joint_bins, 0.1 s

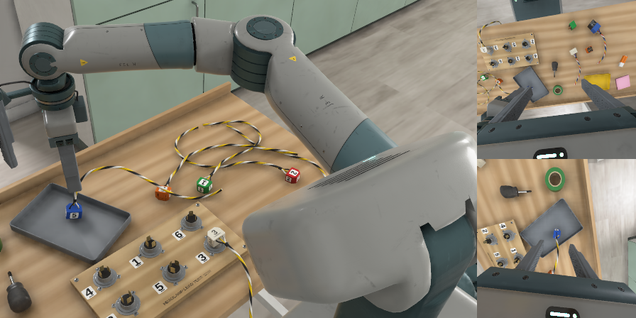R joints 98 17 -94 75 -82 90 -9, 698 -65 123, 0 0 -100, 92 -39 0, 65. L joints 102 26 -73 89 -79 112 -113, 616 124 287, 0 0 -100, 0 100 0, 128. Torso joints 631. Camera -1 215 816, 51 -53 -67, -68 -73 6

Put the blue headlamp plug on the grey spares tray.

130 128 129 128 129 130 128 130 128 128 128 128 128 128 128 255 128
